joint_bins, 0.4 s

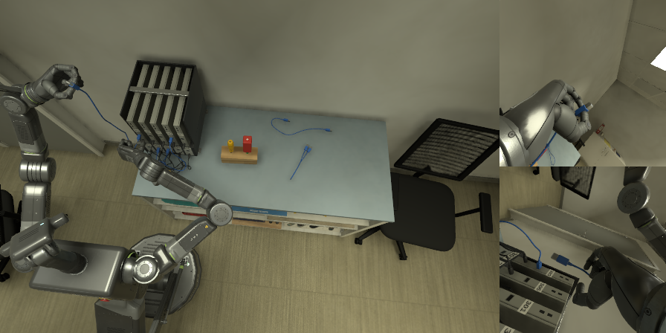R joints 96 47 -61 116 78 -46 -55, 539 -53 337, 90 24 -37, -26 97 0, 18, tips 17 25 106, 17 70 107, 6 44 72, -10 41 65, -21 39 59. L joints 118 2 -24 49 98 -54 53, 513 -67 737, -34 -94 6, -89 30 -35, 2, tips 19 -34 107, 19 -56 107, 6 -46 62, -10 -43 55, -22 -42 51. Torso joints 195. Base. Camera 97 -587 1354, 35 3 -93, 11 -99 1

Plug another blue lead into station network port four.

128 128 128 128 128 128 128 50 128 129 127 128 128 128 128 128 128 128 127 129 128 128 128 128 128 128 128 128 128 128 0 127 128 128 128 128 128 128 128 129 128 128 128 128 128 128 128 128 128 128
